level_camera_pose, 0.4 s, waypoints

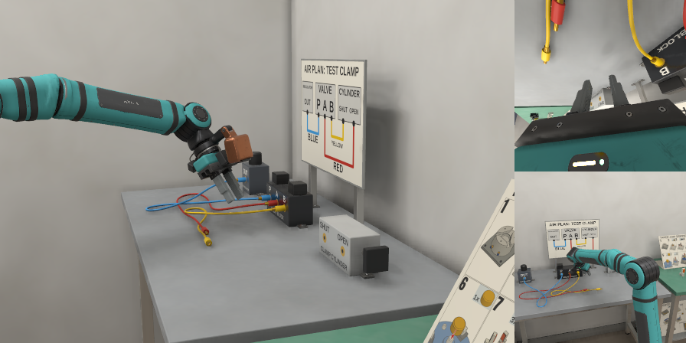R -66 359 1515, 49 82 -30, 53 -1 85, 32. Camera 461, 0 19 98, 100 2 0
R484590629549582470553499585032

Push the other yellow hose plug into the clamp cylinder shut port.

R470594617524581446591500541032
